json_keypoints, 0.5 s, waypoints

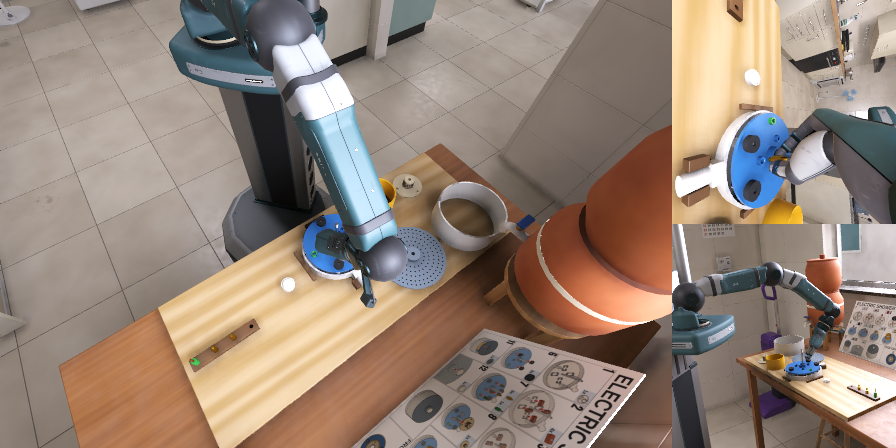R 400 366 97, -49 14 -86, -13 -99 -9, 1, tips 15 35 124, 16 58 126, 7 44 65. Base. Camera 732 419 748, -51 -10 -86, -23 97 2
{"arm": {"points": [459.6, 348.3, 200.0, 401.8, 375.8, 97.9, 399.0, 355.3, 96.1], "thumb": [15.2, 35.2, 124.0], "index": [15.8, 57.6, 125.8], "middle": [6.6, 44.2, 64.6]}, "base": [0.0, 0.0, 0.000]}

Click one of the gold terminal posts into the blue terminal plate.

{"arm": {"points": [451.1, 359.1, 196.4, 395.6, 379.5, 91.5, 391.9, 359.9, 91.6], "thumb": [15.9, 41.7, 122.1], "index": [16.7, 50.4, 123.5], "middle": [6.5, 44.2, 64.4]}}
